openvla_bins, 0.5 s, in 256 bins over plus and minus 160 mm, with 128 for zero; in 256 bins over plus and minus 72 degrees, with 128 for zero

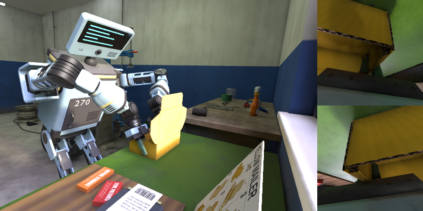R -58 213 782, 41 90 -13, 55 -13 83, 9. L 68 169 969, 42 90 -13, 54 -13 83, 9. Base. Camera 375, 5 -98 -18

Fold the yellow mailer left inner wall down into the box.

128 128 128 128 128 128 19 127 147 131 128 128 128 19 128 128 128
